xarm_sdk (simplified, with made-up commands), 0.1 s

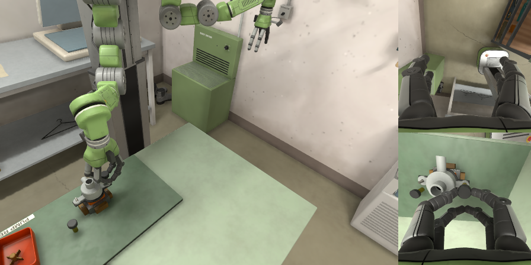R 321 -491 122, 0 0 -100, 10 100 0, 20, tips 19 -18 146, 18 18 146, -18 6 142, -18 -6 142. L 418 474 287, 0 0 -100, 0 -100 0, 126, tips 18 74 147, 18 -74 147, -18 -74 147, -18 74 147. Base. Camera 775 -781 745, -35 67 -65, 85 52 8
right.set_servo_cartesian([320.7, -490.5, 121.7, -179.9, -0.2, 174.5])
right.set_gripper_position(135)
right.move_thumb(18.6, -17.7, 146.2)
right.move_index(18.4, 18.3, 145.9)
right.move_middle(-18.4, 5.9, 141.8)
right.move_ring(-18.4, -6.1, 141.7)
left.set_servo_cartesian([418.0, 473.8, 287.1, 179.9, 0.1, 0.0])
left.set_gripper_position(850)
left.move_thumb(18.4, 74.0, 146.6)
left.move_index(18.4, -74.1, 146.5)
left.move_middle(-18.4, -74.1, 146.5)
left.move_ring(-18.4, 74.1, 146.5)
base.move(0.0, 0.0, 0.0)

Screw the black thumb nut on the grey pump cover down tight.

right.set_servo_cartesian([318.5, -497.3, 122.3, -180.0, -0.2, 151.6])
right.set_gripper_position(36)
right.move_thumb(18.6, -3.3, 141.0)
right.move_index(18.4, -2.7, 137.6)
right.move_middle(-18.4, -0.8, 138.9)
right.move_ring(-18.4, 0.4, 138.1)
left.set_servo_cartesian([418.0, 473.9, 287.1, 179.9, 0.1, 0.0])
base.move(0.0, -0.1, 0.0)
